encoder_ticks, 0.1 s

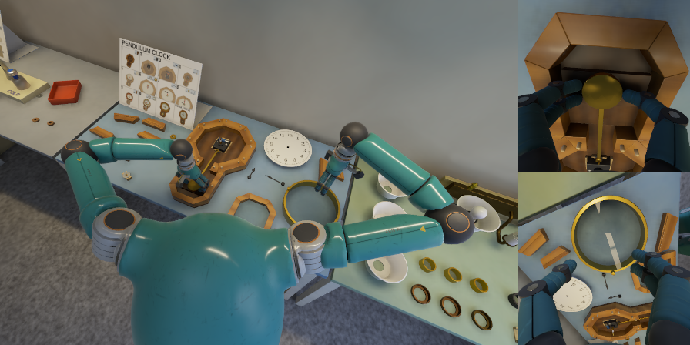R joints 91 112 -49 129 115 -93 -99, 347 -351 202, 0 0 -100, -81 59 0, 80, tips 0 -49 145, 12 48 147, -12 48 147. L joints 90 66 -68 128 -98 85 154, 397 151 27, 3 -3 -100, 33 95 -2, 54, tips 0 34 135, 12 -36 137, -12 -37 137. Torso joints 405. Base. Camera -125 -77 907, 57 -4 -82, 4 -100 7
3087,3326,1486,3515,3361,993,921,80,0,-49,145,12,48,147,-12,48,147,3077,2802,1274,3507,933,3016,3795,54,0,34,135,12,-36,137,-12,-37,137,405,0,0,2048

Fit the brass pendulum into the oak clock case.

3088,3326,1487,3514,3361,991,921,80,0,-49,145,12,48,146,-12,48,146,3081,2807,1281,3509,946,3019,3792,63,0,41,139,12,-38,140,-12,-39,139,405,0,0,2048
